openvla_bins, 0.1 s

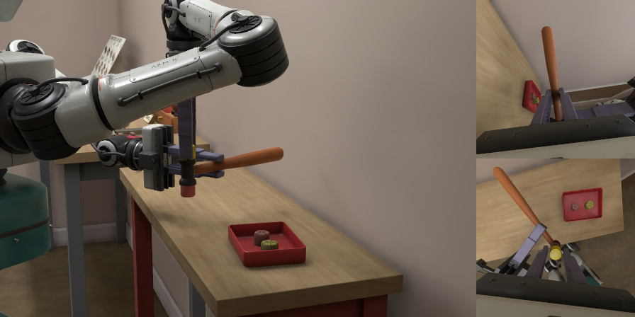R -94 -17 1313, 0 98 22, -6 22 -97, 39. L -43 14 1367, 85 12 -52, 0 -97 -22, 21. Base. Camera 442, 0 -98 -22

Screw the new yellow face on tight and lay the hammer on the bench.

128 128 128 128 86 118 78 128 128 128 128 128 128 0 128 128 128
